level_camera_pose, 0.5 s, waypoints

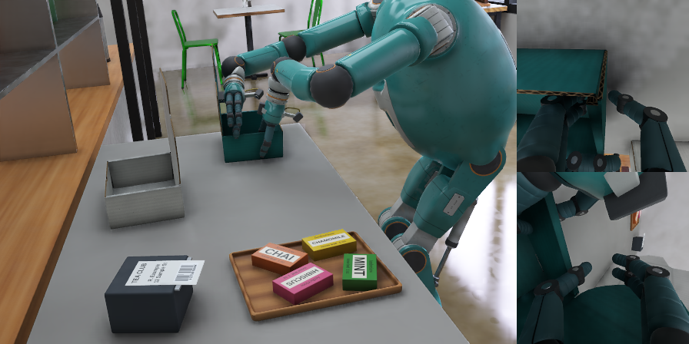R -97 441 1525, 1 52 -85, 2 -85 -52, 29, tips 0 -25 146, 12 21 147, -12 21 147. L -28 523 1557, -32 95 5, 2 6 -100, 11, tips 0 16 144, 12 -12 144, -12 -11 143. Base. Camera 550, -3 35 94, 100 8 0
R476610631501552415502415448029t500500500i500500500m500500500 L493631639468595505502506400011t500500500i500500500m500500500 B500500500

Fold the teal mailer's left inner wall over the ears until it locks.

R480599641501558418502418442031t500499500m500499499 L493631639468595505502506400015t500498502i500494503m500493504
